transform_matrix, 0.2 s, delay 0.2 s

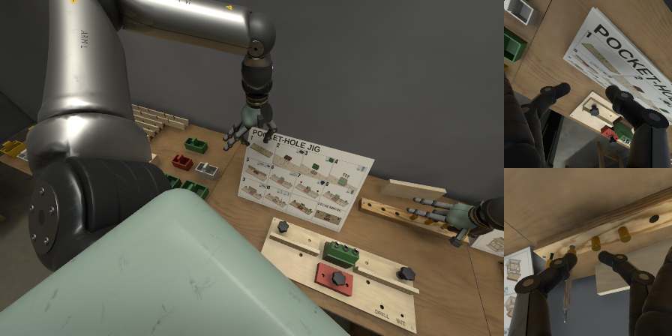R 720 -269 101, 33 0 -94, 0 100 0, 26, tips 0 -23 145, 23 101 131, 0 21 147, -23 101 130. L 463 345 276, 1 0 -100, 80 -60 1, 44, tips 0 32 145, 23 -100 132, 0 -30 146, -23 -103 129. Base. Head 42 53. Camera 112 50 731, 45 40 -80, 67 -75 0
right matrix: -0.944 0.003 0.331 0.720 0.002 1.000 -0.002 -0.269 -0.331 -0.001 -0.944 0.101; gripper: 0.026; thumb: 0.000 -0.023 0.145; index: 0.023 0.101 0.131; middle: 0.000 0.021 0.147; ring: -0.023 0.101 0.130
left matrix: 0.596 0.803 0.013 0.463 0.803 -0.596 -0.001 0.345 0.007 0.011 -1.000 0.276; gripper: 0.044; thumb: 0.000 0.032 0.145; index: 0.023 -0.100 0.132; middle: 0.000 -0.030 0.146; ring: -0.023 -0.103 0.129
base: 0.000 0.000 0.000
head: 0.728 0.918

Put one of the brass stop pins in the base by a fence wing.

right matrix: -0.931 0.002 0.364 0.742 0.002 1.000 0.000 -0.251 -0.364 0.001 -0.931 0.091; index: 0.023 0.103 0.129; middle: 0.000 0.021 0.146; ring: -0.023 0.103 0.129
left matrix: 0.596 0.803 0.013 0.463 0.803 -0.596 0.000 0.345 0.007 0.011 -1.000 0.276; gripper: 0.045; index: 0.023 -0.103 0.128; ring: -0.023 -0.103 0.128
head: 0.727 0.918
